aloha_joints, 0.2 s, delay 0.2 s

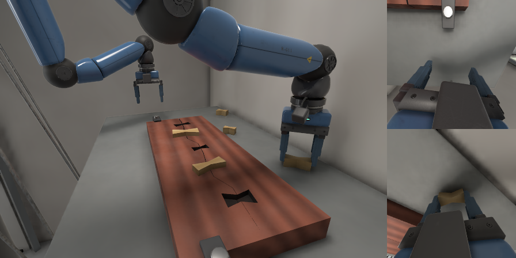R joints 6 39 42 0 -81 -44, 639 -278 -13, 0 0 -100, 61 -79 0, 58. L joints 14 2 110 0 -113 -123, 428 305 62, 0 0 -100, -94 33 0, 92. Torso joints 755. Base. Camera 215 -549 228, 42 84 -34, 89 -45 -3
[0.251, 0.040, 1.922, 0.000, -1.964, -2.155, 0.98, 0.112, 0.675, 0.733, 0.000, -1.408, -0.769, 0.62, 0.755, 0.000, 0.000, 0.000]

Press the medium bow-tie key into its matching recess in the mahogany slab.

[0.251, 0.039, 1.924, 0.000, -1.964, -2.155, 0.98, 0.108, 0.642, 0.868, -0.001, -1.510, -0.773, 0.51, 0.755, 0.000, 0.000, 0.000]
